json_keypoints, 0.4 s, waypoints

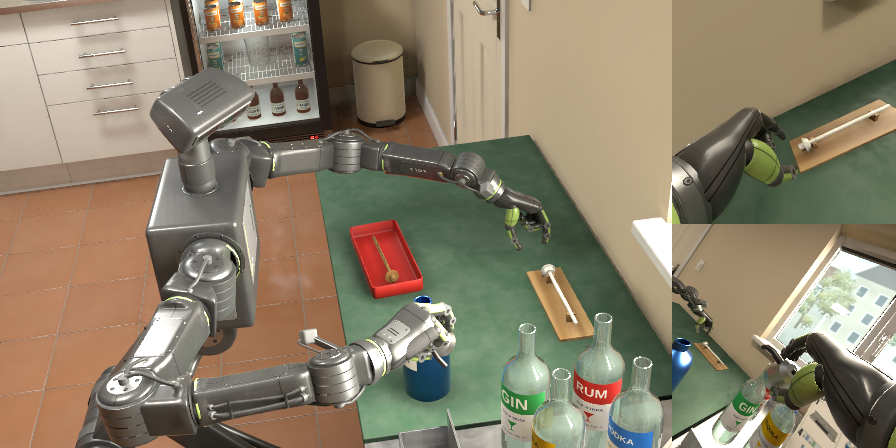R 416 -391 334, 55 44 -71, 57 42 70, 37, tips 15 21 124, 24 72 125, 6 73 125, -10 43 56, -22 41 51. L 697 213 90, 15 -27 -95, -99 -7 -14, 28, tips 15 -17 125, 15 -76 126, 6 -44 74, -10 -40 66, -21 -39 60. Base. Camera 317 -1529 1277, -3 85 -53, 100 -3 -9
{"right": {"points": [349.8, -443.7, 419.5, 399.6, -403.3, 314.2, 432.1, -379.3, 354.0], "thumb": [15.1, 20.5, 124.4], "index": [23.9, 71.9, 125.2], "middle": [6.1, 72.6, 125.1], "ring": [-10.1, 43.3, 55.7], "little": [-21.7, 41.5, 51.1]}, "left": {"points": [679.2, 245.5, 203.9, 673.9, 211.0, 86.7, 720.8, 214.5, 93.1], "thumb": [14.6, -17.3, 124.5], "index": [15.0, -75.9, 125.7], "middle": [6.5, -43.6, 74.2], "ring": [-9.8, -40.4, 66.1], "little": [-21.1, -39.3, 59.5]}, "base": [0.0, 0.0, 0.000]}

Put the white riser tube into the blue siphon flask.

{"right": {"points": [349.0, -443.7, 420.1, 403.2, -400.0, 320.1, 427.0, -382.4, 349.4], "thumb": [17.2, 45.9, 117.5], "index": [22.8, 58.8, 122.3], "middle": [5.3, 60.3, 121.2], "ring": [-10.2, 43.6, 55.4], "little": [-21.0, 40.6, 51.9]}, "left": {"points": [703.6, 250.1, 199.2, 702.9, 210.7, 83.5, 749.2, 214.2, 91.6], "thumb": [14.7, -17.1, 124.5], "middle": [6.3, -43.6, 74.0], "ring": [-9.8, -40.4, 65.4], "little": [-20.8, -39.3, 59.6]}, "base": [0.0, -0.1, 0.000]}
